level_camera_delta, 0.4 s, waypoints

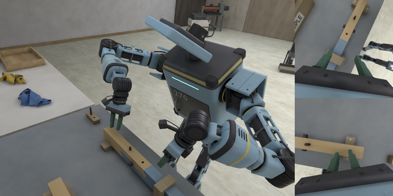R -134 616 781, -15 95 -27, -87 0 49, 28. L 90 557 534, -34 91 24, 59 0 81, 70. Base. Camera 742, 2 50 87, 100 -4 0

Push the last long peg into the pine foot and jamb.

R441504578501515501500 L530499484500489499500 B500500500
